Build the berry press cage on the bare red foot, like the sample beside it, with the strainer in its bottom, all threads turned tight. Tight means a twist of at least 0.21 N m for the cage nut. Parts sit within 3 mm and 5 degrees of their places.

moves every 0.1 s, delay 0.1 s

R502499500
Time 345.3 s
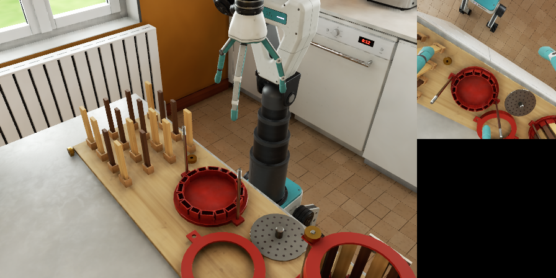C538 R523616442500600500566500425175t500404700i583548700m417548700e493518524

R502497500
R502490500e497495499
R502482500e496487499
R502473500e495480499
R502466501e495477500
R502467500e495477500
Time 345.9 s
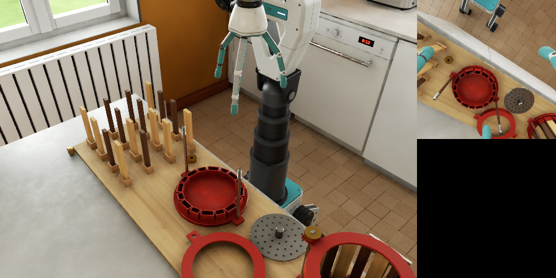C538 R523611442500600500567500425175t500404700i583548700m417548700e493514524

R501469500e496477499
R501473500e496477498
R502473500e496477498
R502472500e496477498
R501473499e495478498
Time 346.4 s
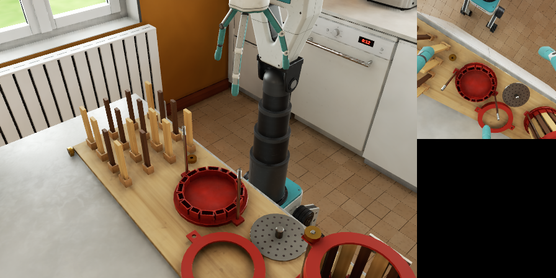C538 R523597442500600500566500425175t500404700i583548700m417548700e491503524

R501475499e494479497
R501481499e493481495
Re493489496
R502495500
hold
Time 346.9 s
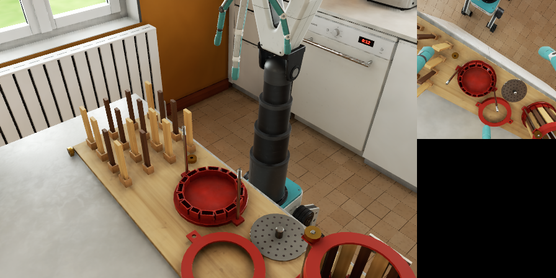C538 R523589442500600500566500425175t500404700i583548700m417548700e489496523

hold
B500501500
B500507499
B501518498
B502530497
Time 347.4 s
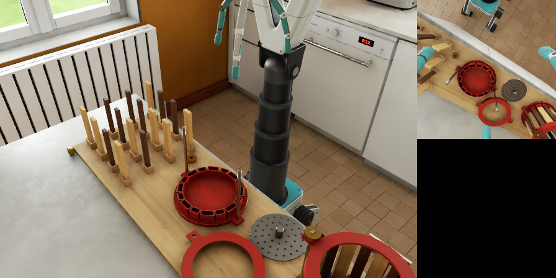C538 R523589442501600500566500425175t500404700i583548700m417548700e489496522

B502542497
B502551496
B502558495
B503562494
B503565494
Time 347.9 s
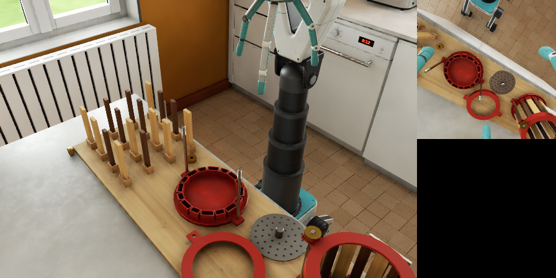C538 R537589424500600500565500424175t500404700i583548700m417548700e506497503

B503565494
B503563494
B503559494
B503553495
B502545496
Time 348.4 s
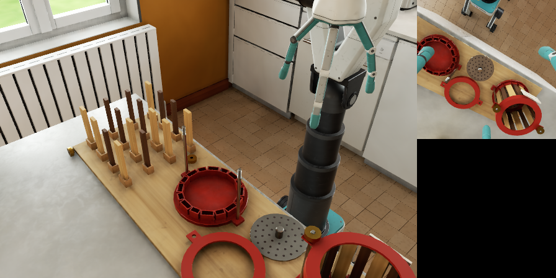C538 R556589397500600500564500423175t500404700i583548700m417548700e525496479

B502535497
B501524498
B501512499
hold
hold
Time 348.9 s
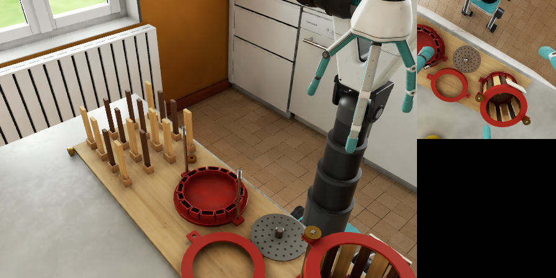C538 R566590383500600501563500422175t500404700i583548700m417548700e534496468

hold
hold
hold
hold
hold
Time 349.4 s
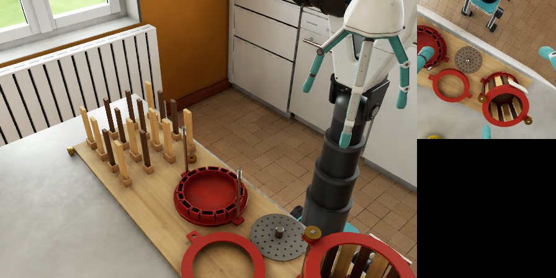C538 R564589385501600500563500422175t500404700i583548700m417548700e534496467

hold
hold
hold
hold
R501500500500498500500
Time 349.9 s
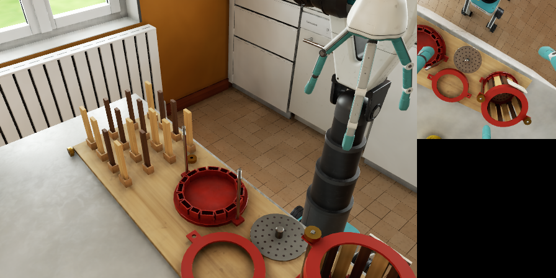C538 R565589384500600500563500422175t500404700i583548700m417548700e534496467

R501501500500493500500
R499502501501485500500
R496503501501477500500e482514494
R493504501501470499500e475519493
R489505500501463499500e469525492
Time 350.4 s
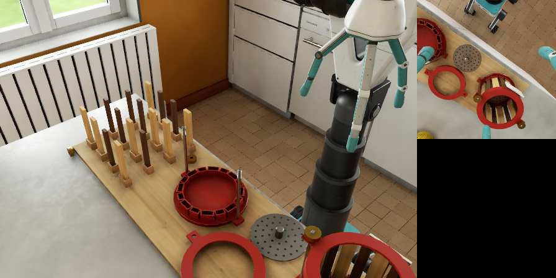C538 R564590385501600501573500431175t500404700i583548700m417548700e532498466

R485506500501458499500e466529492
R482507499500454500500e464533492
R479508498500452500500e463536493
R476509496499452500500e463539494
R473510495499453500500e465540495
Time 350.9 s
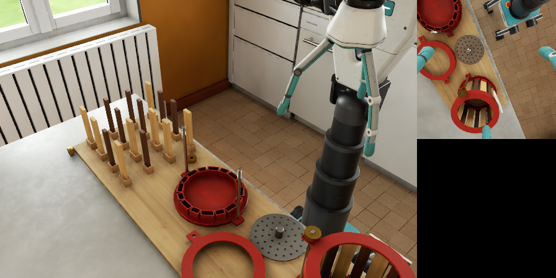C538 R557593385501600502599499483175t500404700i583548700m417548700e518509463

R471511495499456500500e467540497
R471511496499459500500e471538498
R472510497499464501500e475535500
R475509497499470501500e479531501
R480508498499477501500e483526501
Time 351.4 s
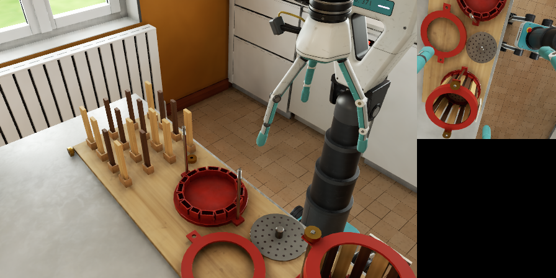C538 R544598383501600501588499547175t500404700i583548700m417548700e503527462

R486506498499483501500e488519501
R492504499500490501500
hold
hold
hold
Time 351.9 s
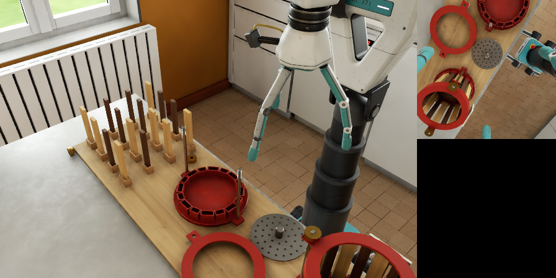C538 R539600383500600500578500563175t500404700i583548700m417548700e501532463

R502499500500500500500
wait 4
R504498499
hold
hold
hold
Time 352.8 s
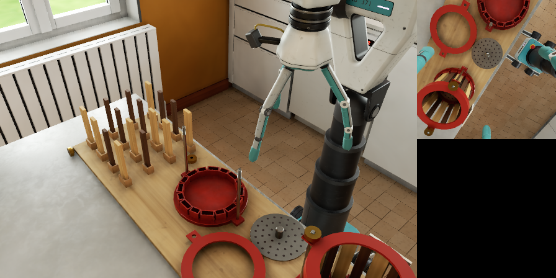C538 R539600382500600500577500563175t500404700i583548700m417548700e501532462

hold
R502508500t500503500i498499500m502499500
R503517500t500508500i493496500m507496500
R503527500t500512500i490494500m510494500
R503533499t500511500i490494500m510495500
R503537500t500511500i491495500m509495500
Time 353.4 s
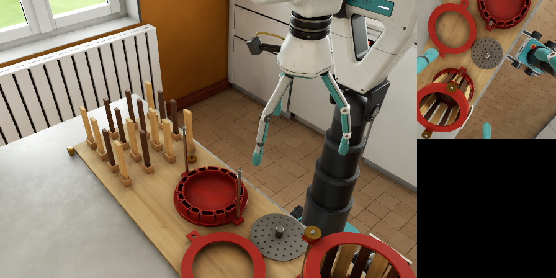C538 R539605382500600500577500563158t500415700i574543700m426543700e500535462

R504539500t500511500i490495500m509495500
R503539500t500511500i491495500m509494500
R504540500t500511500i491494500m509494500
R503539500t500511500i491494500m509494500
R503539499t500511500i490494500m510495500
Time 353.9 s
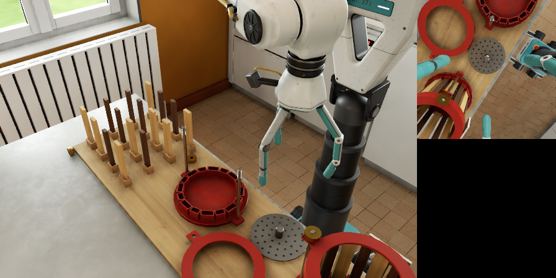C538 R540620382500600500577500563127t500431700i561535700m439535700e498541460

R503539500t500511500i490495500m510495500
R503540500t500511500i490495500m510495500
R503539500t500512500i490494500m510494500
R502539500t500512500i490494500m510494500
R502539500t500512500i490494500m510494500
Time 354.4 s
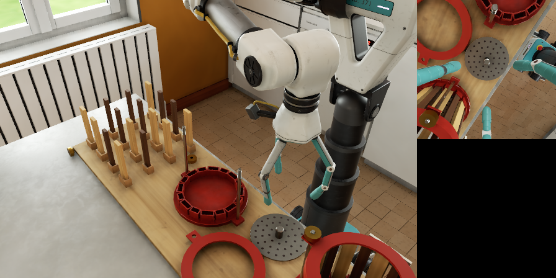C538 R541638382500600500577500563086t500452700i543525700m456525700e497551457

R502539500t500512500i490494500m510494500
R501540500t500512500i489494500m510494500
R501539500t500513500i489494500m511494500
R501537500t500506500i489494500m511494500
R502532500t500506500i495497500m505497500
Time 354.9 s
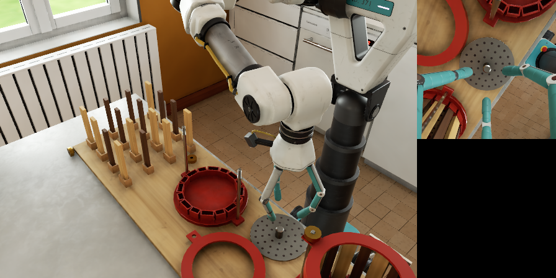C538 R541654382500600500577500563047t500472700i527516700m473516700e496560455

R502522500i495497500m505497500
Rt500506498i495497498m505497498
Rt500512496i485491495m515491495
Rt500499500i500499500m501499500
Rt500496502i504502502
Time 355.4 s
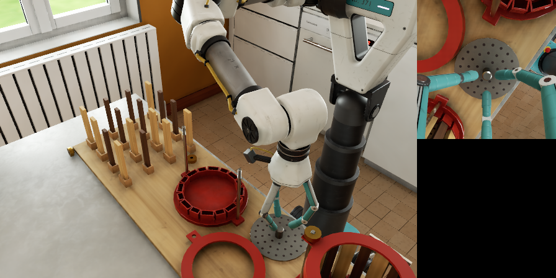C538 R541662382500600500577500563025t500481698i516509698m483510698e496563455

Rm493504503
R502503500
R502510500i501501500
R502517500t500505500i495498500m505497500
R502521500i495498500e501511496
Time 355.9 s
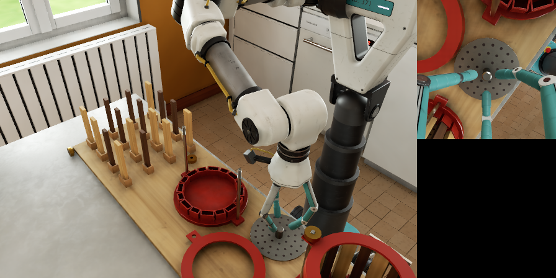C538 R541663382500600500577500563033t500477700i520511700m480511700e496564455

R502519500t500505500i496498500m505497500e502508496
R501515500t500505500i496497500m505497500e502506496
R501509500t500505500i496497500m505497500e501505498
Rt500505500i496497500m505497500e499505501
Rt500501500i499500500m501500500
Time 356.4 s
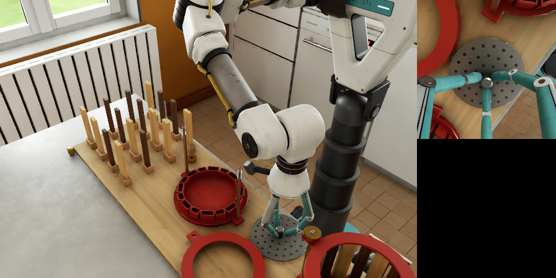C538 R541670382500600500577500563016t500485700i513508700m488507700e497567453

Rt500509496i488493495m512493495
R501500500t500519492i476486489m523487489
Rt500525489i468481483m531482483
Rt500517494i477486490m522488490
Rt500515495i478486490m521489491
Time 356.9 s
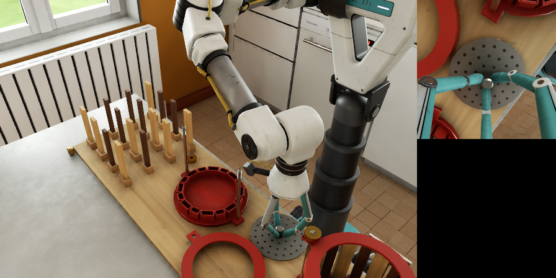C538 R541671382500600500577500563011t500488698i512508699m490505699e497568453

R502492500
R502481500i478485490
R501464500
R501448500
R502437500t500517494i477485489m522489490
R502431500t500519493i474483487m525487488
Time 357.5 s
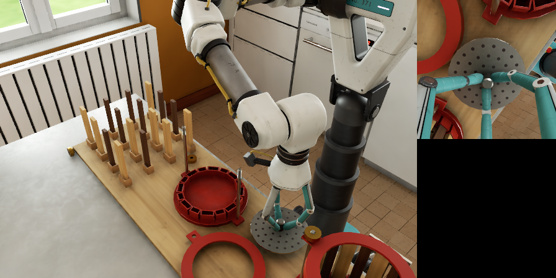C538 R541662382500600500578500563012t500488699i512507699m491505699e496563455

R502429500t500522491i471481485m528485486
R502429500t500523491i469480484m529485485
R499432503
R493436507t500522491m529485485
R482447515e492473524
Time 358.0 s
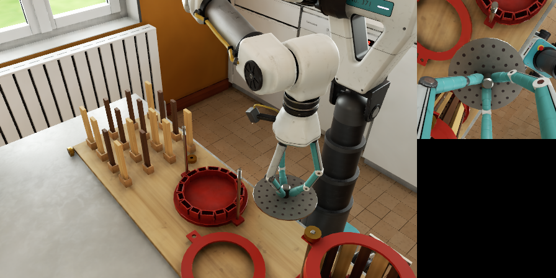C538 R540631383500600500577500563011t500488698i512507699m491505699e496546460

R469462525
R458478534
R451489539
R448495541
R447498542
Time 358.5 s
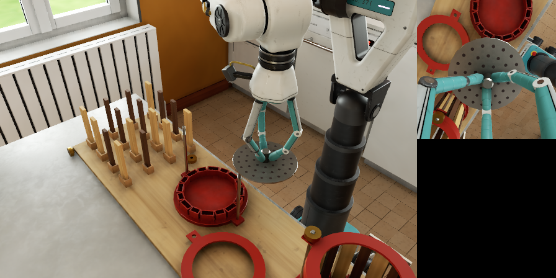C538 R528619392500600500577500563011t500489698i512507699m491505699e490541473

R448501541
R450507540
R458519534
R470535525e488518531
R482549515
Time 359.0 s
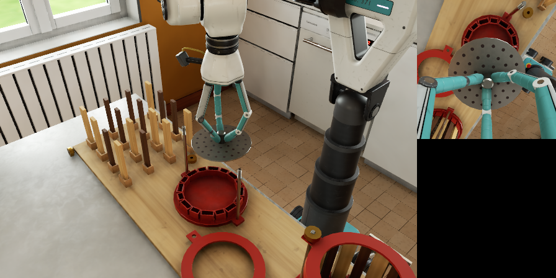C538 R506622409500600500577500563011t500489698i512507699m491505699e481545494

R492559507
R498564502
R501566501i469479483m530486485
R502560500
R502549500
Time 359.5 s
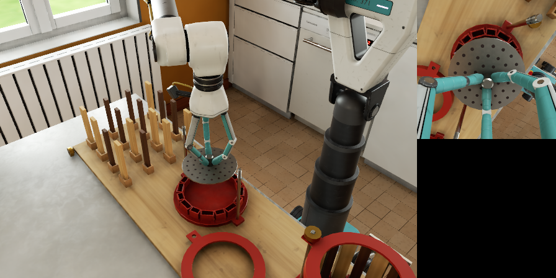C538 R501645413500600500577500563011t500489698i512507699m491506699e478556497

R502533500
R502518500i469481484m528485486
hold
hold
hold
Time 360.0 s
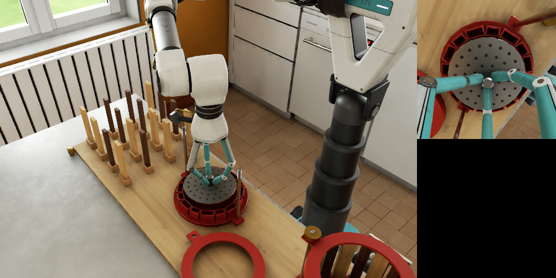C538 R501659413500600500577500563011t500489698i513506699m492506698e478563495

hold
R502499500501499500500t501521492i468482483m527484486
R502502499502499501500
R503504498503500501500
R503505498503500501500e502500491
R502505499e502502492
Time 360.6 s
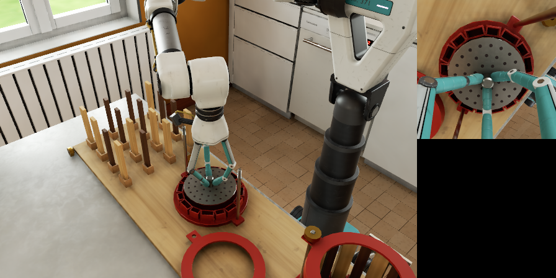C538 R502661413500600502577499564011t500488698i513507699m492506698e478564493

R502505499e501501496
R501506500
R501506500
R501506500
R502506500
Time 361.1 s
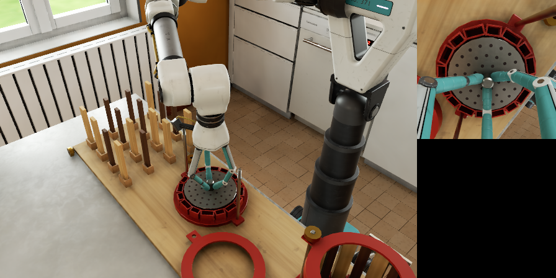C538 R502663413499600504577498564011t500488698i513507699m492506698e478564491

R502506500
R502506500t501521492i467482483
R501506500
R501506500
R502504500
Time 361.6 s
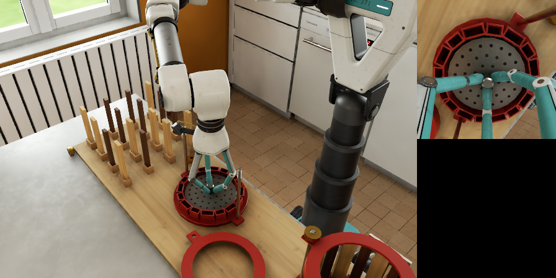C538 R502667413499600503577498564011t500488698i513507699m492506698e478566491

R502502500
Rt501521492
Rt501521492m527484486
Rt501521492
Rt501521492
R501498500t501521492
Rt501521492
Rt501521492i467482482
Rt501521492
